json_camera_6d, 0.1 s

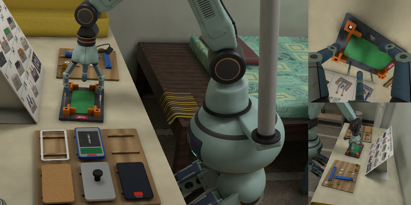R -236 -58 1708, -12 89 44, 8 45 -89, 98, tips 0 -58 147, 49 29 147, -49 29 147. Base. Camera 837, 11 -88 -47
{"arm": {"position": [-0.236, -0.058, 1.708], "rotation": [0.990, 0.071, 0.123, 0.077, 0.453, -0.888], "gripper": 0.098, "thumb": [0.000, -0.058, 0.147], "index": [0.049, 0.029, 0.147], "middle": [-0.049, 0.029, 0.147]}, "base": [0.000, 0.000, 0.000]}

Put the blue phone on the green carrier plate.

{"arm": {"position": [-0.231, -0.087, 1.684], "rotation": [0.990, 0.069, 0.121, 0.077, 0.452, -0.889], "gripper": 0.097, "thumb": [0.000, -0.056, 0.147], "index": [0.049, 0.029, 0.147], "middle": [-0.049, 0.029, 0.147]}, "base": [0.000, 0.000, 0.000]}
